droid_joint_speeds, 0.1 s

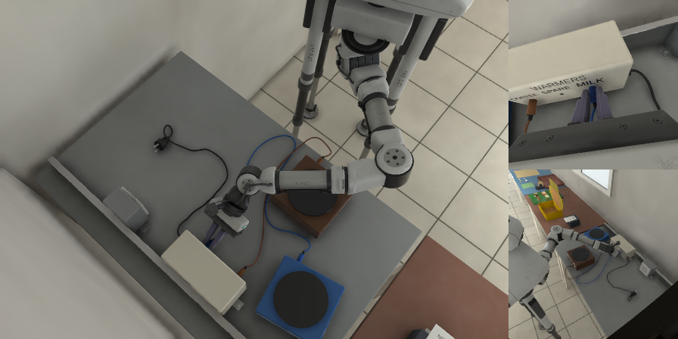R joints -33 96 97 106 132 56 -70, 857 -228 48, 71 -28 -65, -36 -93 0, 12. Torso joints 527. Base. Camera 1092 -4 1247, -37 -14 -92, -34 94 -1

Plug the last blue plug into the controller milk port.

[0.00, 0.00, 0.00, 0.00, 0.00, 0.00, 0.00, 0.78, 0.000, 0.000, 0.000, 0.00]
